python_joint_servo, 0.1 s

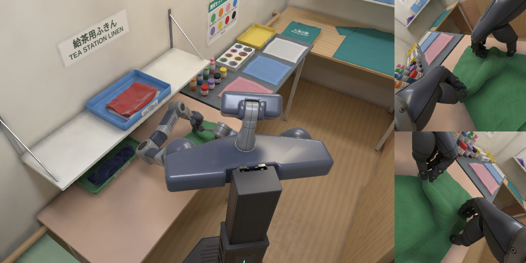R joints 8 36 -62 88 -4 -93 70, 506 -25 19, 0 -1 -100, 95 -31 0, 63, tips 15 8 125, 21 86 125, 4 86 125, -13 85 122, -27 85 110. L joints 28 59 -68 61 76 -62 -41, 600 88 41, 0 0 -100, -47 88 0, 0, tips 16 -37 126, 23 -51 126, 3 -52 126, -13 -47 121, -28 -49 109. Torso joints 611. Base. Camera -608 246 1279, 69 -9 -72, -13 -99 0
right.servo_j([0.143, 0.632, -1.089, 1.529, -0.062, -1.620, 1.229])
right.gripper.move(0.063)
right.move_thumb(0.015, 0.008, 0.125)
right.move_index(0.021, 0.086, 0.125)
right.move_middle(0.004, 0.086, 0.125)
right.move_ring(-0.013, 0.085, 0.122)
right.move_little(-0.027, 0.085, 0.110)
left.servo_j([0.484, 1.036, -1.189, 1.070, 1.330, -1.086, -0.712])
left.gripper.move(0.000)
left.move_thumb(0.016, -0.037, 0.126)
left.move_index(0.023, -0.051, 0.126)
left.move_middle(0.003, -0.052, 0.126)
left.move_ring(-0.013, -0.047, 0.121)
left.move_little(-0.028, -0.049, 0.109)
torso.move(0.611)
base.move(0.000, 0.000, 0.000)

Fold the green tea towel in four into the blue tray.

right.servo_j([0.143, 0.630, -1.090, 1.526, -0.065, -1.616, 1.231])
right.gripper.move(0.062)
right.move_index(0.020, 0.086, 0.125)
right.move_ring(-0.013, 0.086, 0.122)
right.move_little(-0.028, 0.089, 0.109)
left.servo_j([0.484, 1.036, -1.189, 1.069, 1.331, -1.086, -0.714])
left.move_thumb(0.018, -0.071, 0.110)
left.move_index(0.019, -0.033, 0.119)
left.move_middle(0.005, -0.042, 0.121)
left.move_ring(-0.013, -0.046, 0.121)
left.move_little(-0.028, -0.050, 0.109)
